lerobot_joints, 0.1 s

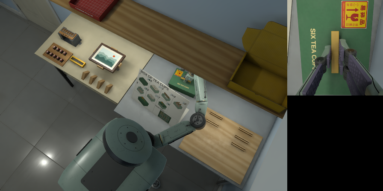R joints 34 102 -88 75 114 -88 120, 813 105 105, -6 26 -97, 98 21 0, 13. Torso joints 609. Base. Camera 58 -269 1763, 25 30 -92, 65 -76 -7
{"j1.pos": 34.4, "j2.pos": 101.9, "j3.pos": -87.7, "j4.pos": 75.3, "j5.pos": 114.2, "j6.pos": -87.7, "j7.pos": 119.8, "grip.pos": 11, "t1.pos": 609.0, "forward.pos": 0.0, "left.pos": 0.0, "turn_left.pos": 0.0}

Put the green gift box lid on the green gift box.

{"j1.pos": 34.4, "j2.pos": 101.8, "j3.pos": -87.7, "j4.pos": 75.3, "j5.pos": 114.1, "j6.pos": -87.6, "j7.pos": 119.8, "grip.pos": 24, "t1.pos": 608.8, "forward.pos": 0.0, "left.pos": -0.1, "turn_left.pos": 0.0}
